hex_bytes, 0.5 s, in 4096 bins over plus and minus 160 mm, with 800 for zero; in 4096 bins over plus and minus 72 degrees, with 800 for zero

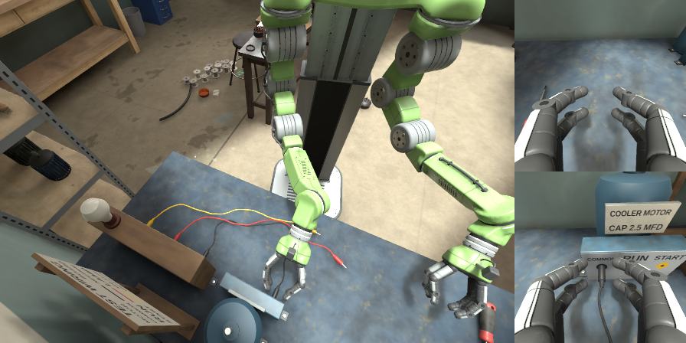R 36 719 84, -38 50 -77, -90 0 45, 34, tips 18 -25 147, 18 25 147, -18 27 147, -18 -28 147. L 446 685 46, -44 58 -69, -84 0 54, 35, tips 18 26 147, 18 -26 147, -18 -26 146, -18 26 146. Base. Camera 1594, -3 84 55, 100 3 0

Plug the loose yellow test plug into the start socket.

8FC7BB6818567FF7CCB8F80080080080080080080079A7F980087F7F8800800800800800800B7E800800800800800800800800800800800800800800800
